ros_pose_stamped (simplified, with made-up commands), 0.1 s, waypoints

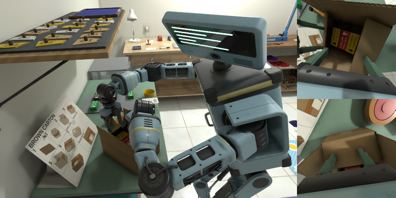R 583 -62 147, -11 8 -99, -54 -84 -1, 70. L 474 28 173, 33 -28 -90, -75 50 -43, 110. Base. Camera 325 745 802, 7 -85 -51, -100 -6 -4
right_pose: {position: {x: 0.5825, y: -0.0623, z: 0.1472}, orientation: {x: -0.957, y: 0.282, z: 0.066, w: 0.023}}
right_gripper: {position: 0.0695}
left_pose: {position: {x: 0.4736, y: 0.0278, z: 0.1731}, orientation: {x: -0.457, y: 0.861, z: -0.208, w: 0.082}}
left_gripper: {position: 0.1100}
base: {forward: 0.0000, left: 0.0000, turn_left: 0.000}

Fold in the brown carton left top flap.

right_pose: {position: {x: 0.5753, y: -0.0573, z: 0.1227}, orientation: {x: -0.953, y: 0.281, z: 0.111, w: 0.038}}
left_pose: {position: {x: 0.5002, y: 0.0139, z: 0.1400}, orientation: {x: -0.468, y: 0.875, z: -0.119, w: 0.035}}
left_gripper: {position: 0.1098}
base: {forward: 0.0001, left: 0.0005, turn_left: -0.001}
